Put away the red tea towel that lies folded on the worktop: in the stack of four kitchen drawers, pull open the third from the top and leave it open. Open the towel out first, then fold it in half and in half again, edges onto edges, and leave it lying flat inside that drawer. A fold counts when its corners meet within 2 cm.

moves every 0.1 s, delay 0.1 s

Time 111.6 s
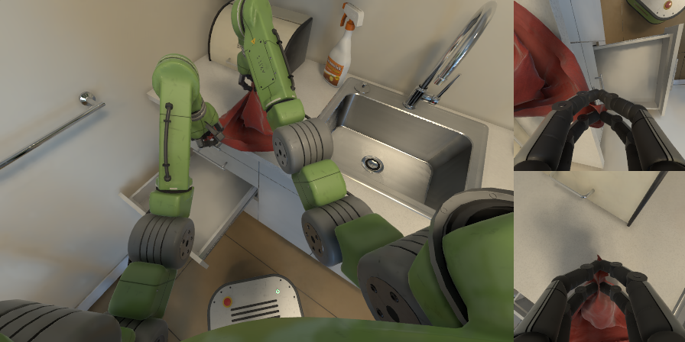C557 R495609405500591541600500500000t519496647i518506648m482506647r482490647e520581312 L462619352502596529430522433000t518503647i518495648m482494647r482508647e453604271

hold
hold
hold
hold
hold
hold
hold
hold
hold
hold
hold
R500499499
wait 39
R503496499 L503495499502501500500
R508491500500501500500 L507490499503502500500
R515482502e502496503 L514481500505503501500e505490499
R521476503499501500500e503498506 L520472500507504501500e508485498
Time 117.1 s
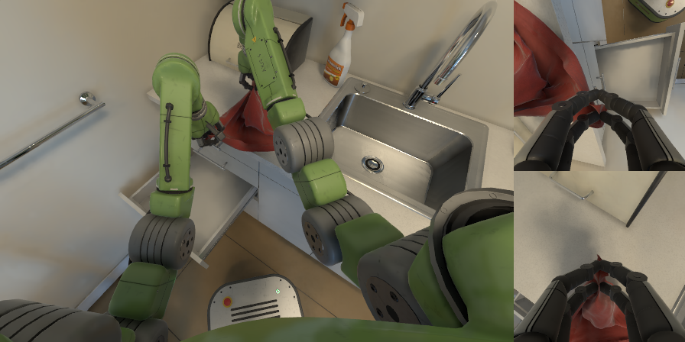C557 R496607405500591541600500500000t519496647i518506648m482506647r482490647e521580312 L463618352503595531429524434000t518503647i518495648m482494647r482508647e454604271

R526469505499501501500e504498509 L526464500509506502500e511485500
R529467505499502501500 L528461501510506502500
R531464506 L529459501511507502500
R531464505499502500500 L530459500511507502500
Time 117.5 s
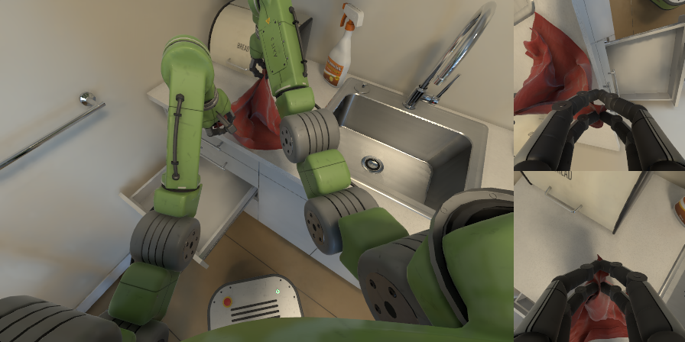C557 R506596407500591540600501498000t519496647i518506648m482506647r482490647e524578317 L473604353503591541424529442000t518503647i518495648m482494647r482508647e458598271

R532465503499502500500 L531460498510507502500
R533465500500502500500 L531461496510507502500
R535466496501502500500 L532463493509508503500
R535466493501502501500 L534464490508509503500
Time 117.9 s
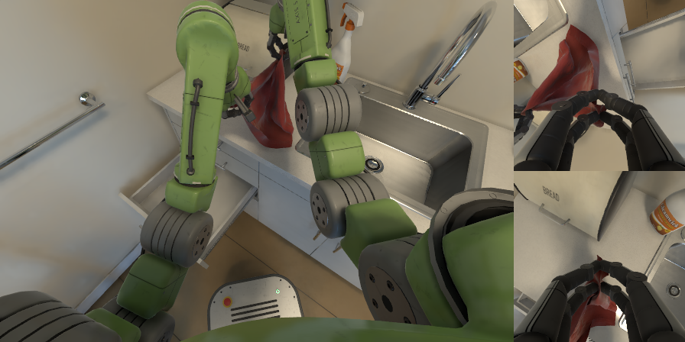C557 R519582409501592539600501496000t519496647i518506648m482506647r482490647e531566320 L486588353505584554418534454000t518503647i518495648m482494647r482508647e464593272

R536467490501502501500 L535465488507509503500
R537468489502503500500 L536467486507509504500
R537470487502503500500e519479491 L536468485506509504500e524487502
R537470487t500520489i500469482m500474485r500527486 L535468484506509504500
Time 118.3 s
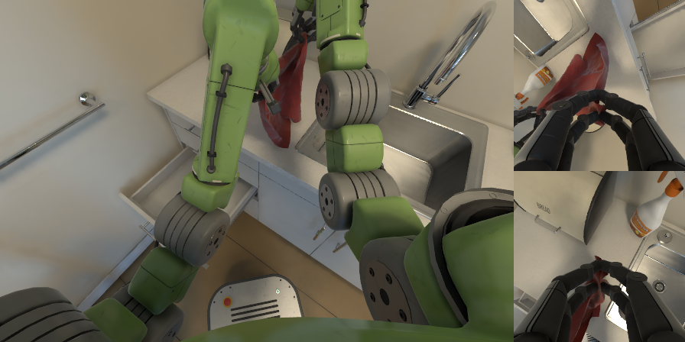C557 R534569406501591541600502492000t519496647i518506648m482506647r482490647e538558319 L500574349508579561411533469000t518503647i518495648m482494647r482508647e472587272

R534471488501502501500t500523486i500465477m500469480r500531482 L532471485505509503500
R529475489501502500500t500526484i500461473m500465476r500535478 L528475487505508503500
R520482492501502500500t500529481i500457468m500462472r500539474 L519481491504505502500
R512488494t500531478i500454463m500459467r500542469 L511488494503503501500
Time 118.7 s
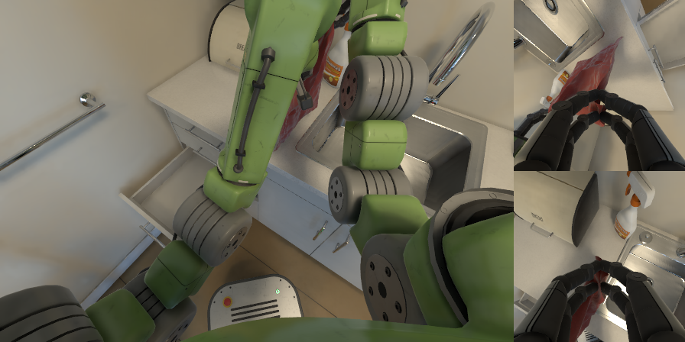C557 R546560403501590543599504490000t519497647i518506648m482506647r482490647e546551315 L512564345511575565407530481000t518503647i518495648m482494647r482508647e481582272

Rt500534475i500451458m500456463r500545465 L503495497
L500498498500501500500
hold
hold
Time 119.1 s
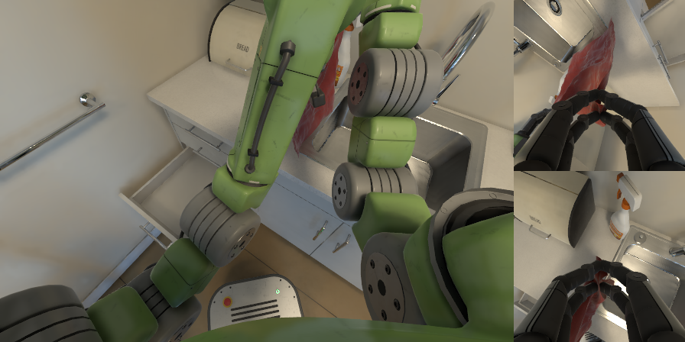C557 R551556401502590543599504489000t519498647i518506648m482506647r482490646e547548314 L517560343512573567405529485000t518503647i518495648m482494647r482508647e484580271

hold
hold
hold
hold
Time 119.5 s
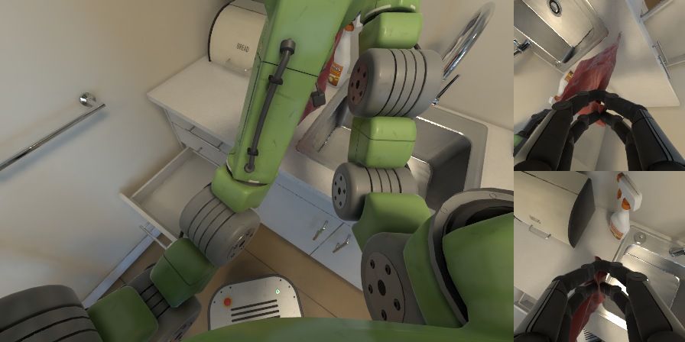C557 R551556401502590543599504489000t519498647i518506648m482506647r482490646e547549314 L517560343512573567405529485000t518503647i518495648m482494647r482508647e484580271

hold
hold
hold
hold
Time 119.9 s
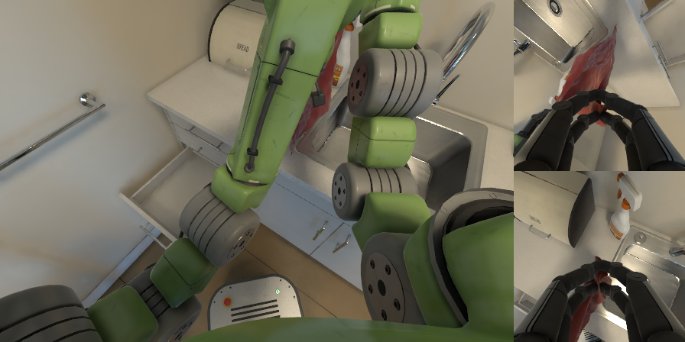C557 R551556401502590543599504489000t519498647i518506648m482506647r482490646e547549314 L517560343512573567405529485000t518503647i518495648m482494647r482508647e484580271

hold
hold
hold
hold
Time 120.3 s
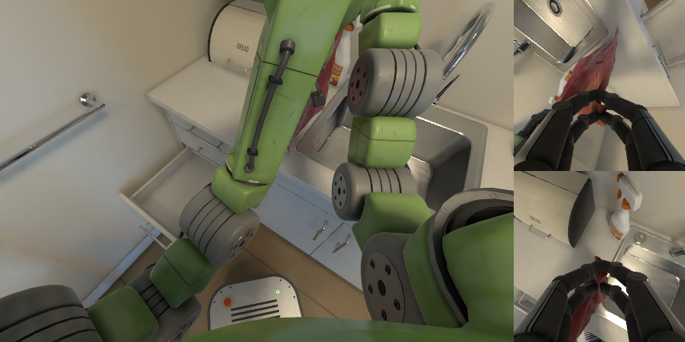C557 R551556401502590543599504489000t519498647i518506648m482506647r482490646e547549314 L517560343512573567405529485000t518503647i518495648m482494647r482508647e484580271

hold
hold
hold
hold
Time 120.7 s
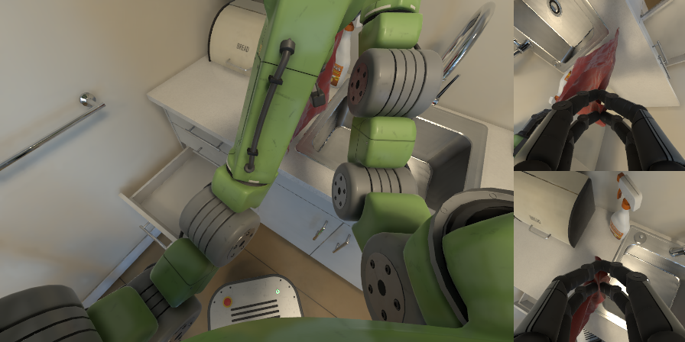C557 R551556401502590543599504489000t519498647i518506648m482506647r482490646e547549314 L517560343512573567405529485000t518503647i518495648m482494647r482508647e484580271

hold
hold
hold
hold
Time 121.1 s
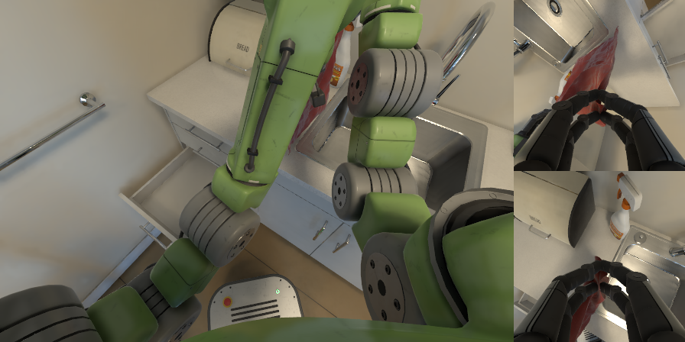C557 R551556401502590543599504489000t519498647i518506648m482506647r482490646e547549314 L517560343512573567405529485000t518503647i518495648m482494647r482508647e484580271

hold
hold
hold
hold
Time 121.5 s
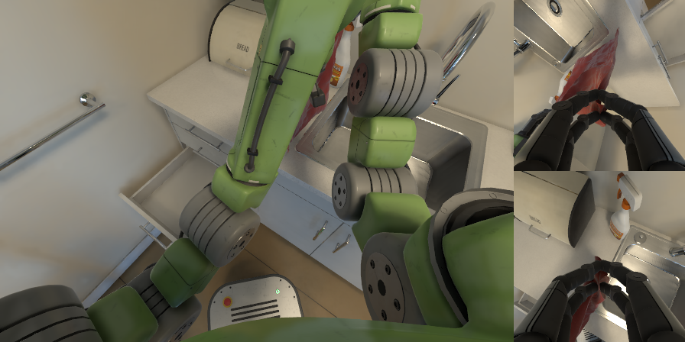C557 R551556401502590543599504489000t519498647i518506648m482506647r482490646e547549314 L517560343512573567405529485000t518503647i518495648m482494647r482508647e484580271

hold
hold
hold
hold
